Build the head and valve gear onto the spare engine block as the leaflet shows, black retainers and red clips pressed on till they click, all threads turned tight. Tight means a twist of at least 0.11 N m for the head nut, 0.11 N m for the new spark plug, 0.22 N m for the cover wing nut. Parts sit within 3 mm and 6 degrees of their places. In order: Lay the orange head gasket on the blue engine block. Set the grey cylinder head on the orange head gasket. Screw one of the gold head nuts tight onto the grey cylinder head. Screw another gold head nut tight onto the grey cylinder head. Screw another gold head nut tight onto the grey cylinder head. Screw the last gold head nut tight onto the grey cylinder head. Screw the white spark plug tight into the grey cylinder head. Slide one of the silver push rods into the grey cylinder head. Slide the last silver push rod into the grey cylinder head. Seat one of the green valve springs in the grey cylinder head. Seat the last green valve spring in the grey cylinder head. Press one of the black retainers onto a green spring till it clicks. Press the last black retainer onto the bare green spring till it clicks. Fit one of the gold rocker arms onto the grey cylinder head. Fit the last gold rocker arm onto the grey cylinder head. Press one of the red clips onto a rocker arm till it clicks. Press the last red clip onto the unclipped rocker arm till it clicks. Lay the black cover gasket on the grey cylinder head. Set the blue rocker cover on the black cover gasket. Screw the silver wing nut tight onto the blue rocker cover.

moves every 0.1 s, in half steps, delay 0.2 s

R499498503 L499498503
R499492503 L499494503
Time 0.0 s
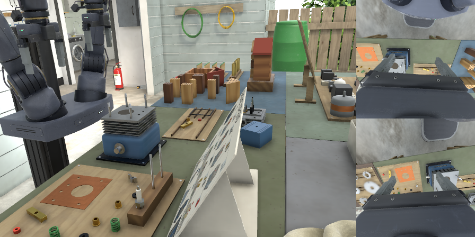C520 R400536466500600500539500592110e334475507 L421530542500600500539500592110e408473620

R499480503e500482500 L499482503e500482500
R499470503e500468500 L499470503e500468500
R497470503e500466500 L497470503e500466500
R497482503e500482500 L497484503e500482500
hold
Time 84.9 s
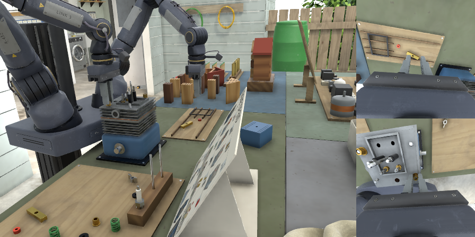C520 R438568482500600500464500407013e380477442 L515581538500600500474500403026e472480588

R498500501500546500500
R498500501500586500500
R498500501500608500500
R498500501500610500500
R498500501500610500500
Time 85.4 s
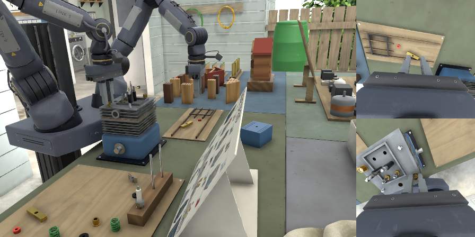C520 R438569482500600500422500437013e378475446 L515581538500600500474500403026e472480588

R498500501500610500500
R498500501500612500500
R498500501498612501500
R498500501498610501500
R498500501500612500500
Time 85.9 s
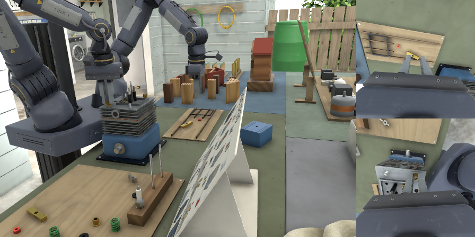C520 R438569483500600500405500532013e377473450 L515581538500600500474500403026e472480588

R498500501500612500500
R498500501500612500500
R498500501500610500500
R498500501500612500500
R498500501500614500500
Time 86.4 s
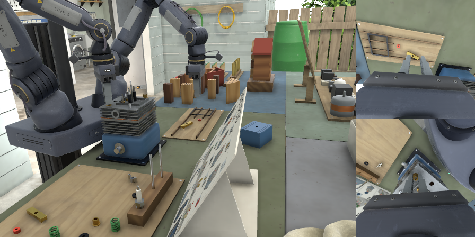C520 R438569482500600500475500597013e377471453 L515581538500600500474500403026e472480588

R498500501500610500500
R498500501500610500500
R498500501500612500500
R498500501500612500500
R498500501500612500500
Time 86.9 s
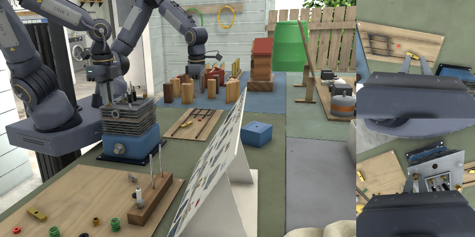C520 R438569482500600500569500572013e376471454 L515581538500600500474500403026e472480588

R498500501500612500500
R498500501500612500500
R498500501498612501500e503502497
R498500501500610500500
R498500501500612500500
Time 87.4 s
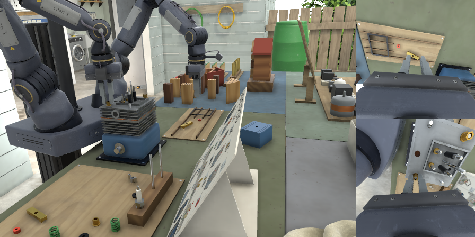C520 R438569482500600500598500480013e376470455 L515581538500600500474500403026e472480588

R498500501500602500500
R498500501500566500500
hold
hold
hold
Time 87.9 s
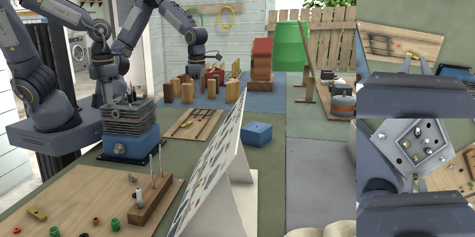C520 R438569482500600500562500422013e376470456 L515581538500600500474500403026e472480588

R498500501500500500510
R498500501500500500507
hold
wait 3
R498498501500476500500
R498498501500434500500
